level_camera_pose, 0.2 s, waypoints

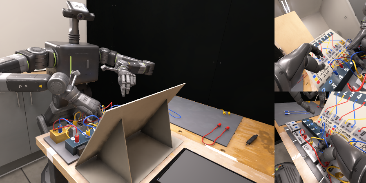R -170 366 697, 7 90 44, 98 2 -18, 0, tips 21 40 123, 23 50 124, 6 55 125, -10 43 57, -22 42 52. L -39 256 743, 13 77 -63, -26 64 72, 26, tips 15 -26 125, 23 -68 126, 7 -67 126, -10 -41 66, -22 -39 59. Base. Camera 1292, 3 32 95, 100 -8 0
R457592424507590544598502482000t500500500i500500500m500500500r500500500l500500500 L490564436513577437474564572026t500500500i500500500m500500500r500500500l500500500 B500500500

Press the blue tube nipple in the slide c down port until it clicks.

R458591424501595531598505481000t497517493i499494498m500489495 L490564436513577437474564573026m500501500
